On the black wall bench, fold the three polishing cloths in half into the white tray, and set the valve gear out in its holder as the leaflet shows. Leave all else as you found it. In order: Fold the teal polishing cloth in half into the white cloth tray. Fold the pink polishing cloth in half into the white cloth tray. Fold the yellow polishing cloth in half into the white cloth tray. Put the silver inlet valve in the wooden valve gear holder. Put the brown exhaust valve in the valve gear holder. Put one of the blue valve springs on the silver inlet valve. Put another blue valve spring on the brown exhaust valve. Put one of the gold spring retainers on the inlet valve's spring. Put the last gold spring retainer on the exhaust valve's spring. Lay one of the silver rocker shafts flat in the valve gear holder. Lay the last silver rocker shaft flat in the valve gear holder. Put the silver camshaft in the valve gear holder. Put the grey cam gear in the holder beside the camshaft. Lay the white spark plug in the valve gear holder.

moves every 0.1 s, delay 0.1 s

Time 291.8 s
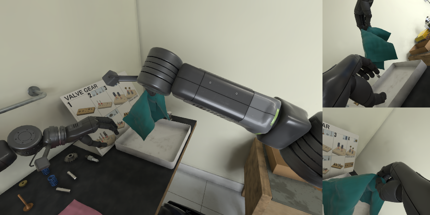C529 R492551364498591542496458591000t519569609i520577625m504570624r487572622l472575609e565543294 L451586356552576539434564461045t515483625i521423626m504423626r488423622l472421609e369571264 E509520

L499487502489494495500
L499485503487492495500
L499485503487492495500m500499500l501499500
L498485503487492495500
L498485503487492495500t500501500i500499500r500499500l500499500
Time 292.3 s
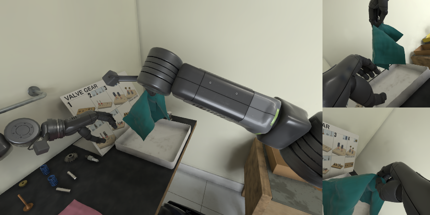C529 R492551364498591542496458591000t519569609i520577625m504570624r487572622l472575609e565543294 L450580357554579530444560443046t515484625i521423626m504423626r488422622l472420609e369567266 E509520

L498485503487492495500
L499485504487492495500
L499486504487493495500
L499485503487493495500
L499486503487492494500
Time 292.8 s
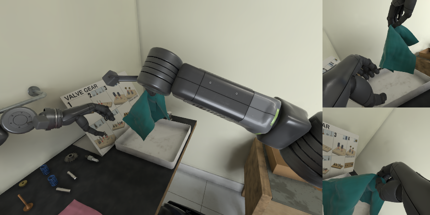C529 R492551364498591542496458591000t519569609i520577625m504570624r487572622l472575609e565543294 L449574359557580519457549424047t515484625i521422626m504422626r488421622l472419609e370565268 E509520

L498485503488492495500t500501500i500499500m500499500r500499500l500499500
L498486503488492495500e502492505
L499485503488492495500
L500487503487492495500
L502488504487493495500
